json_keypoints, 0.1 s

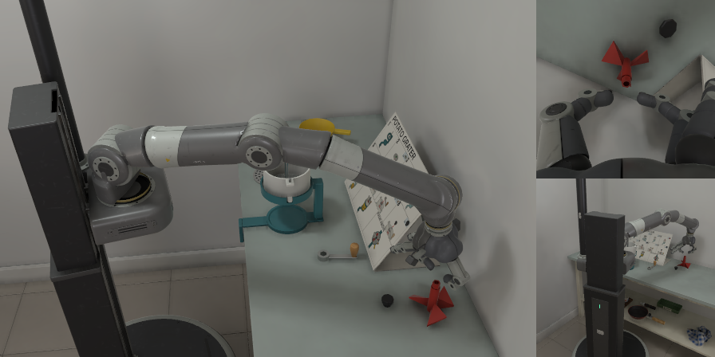R 769 -366 132, 19 6 -98, -31 95 0, 36, tips 0 -31 158, 30 125 157, 0 28 160, -30 125 157. Base. Camera 109 -1257 1212, 20 78 -60, 96 -27 -3
{"arm": {"points": [745.8, -373.6, 250.0, 777.4, -392.9, 132.4, 760.2, -339.7, 132.4], "thumb": [0.0, -31.2, 157.9], "index": [30.3, 124.8, 156.7], "middle": [0.0, 28.1, 160.0], "ring": [-30.3, 124.6, 156.9]}, "base": [0.0, 0.0, 0.000]}

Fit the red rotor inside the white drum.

{"arm": {"points": [746.0, -372.7, 247.8, 777.6, -391.9, 130.3, 760.6, -338.8, 130.2], "thumb": [0.0, -30.5, 157.4], "index": [30.3, 124.7, 156.1], "middle": [0.0, 29.1, 159.9], "ring": [-30.3, 124.5, 157.0]}, "base": [-0.1, 0.0, 0.000]}
